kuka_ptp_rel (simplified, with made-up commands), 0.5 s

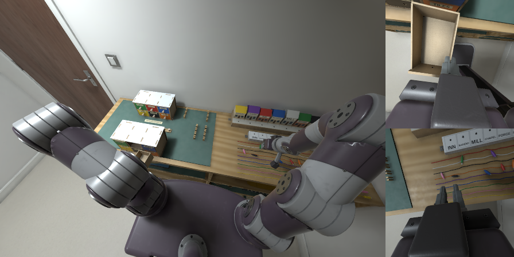R joints 24 16 13 131 -69 -11 47, 413 -301 217, 45 0 -89, 0 -100 0, 18. L joints 70 -2 55 122 62 21 -136, 188 337 133, 26 -18 -95, -11 -98 16, 2. Torso joints 789. Base. Camera 12 15 826, 58 12 -81, 20 -98 0

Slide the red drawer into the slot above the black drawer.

R: PTP_REL {A1 0.04, A2 0.28, A3 -1.13, A4 0.62, A5 -1.13, A6 0.06, A7 1.12}
L: PTP_REL {A1 1.09, A2 -1.27, A3 2.14, A4 -7.38, A5 9.28, A6 -0.90, A7 -5.21}
L: GRIP(0.0)
SET_torso({t1 -1.9})
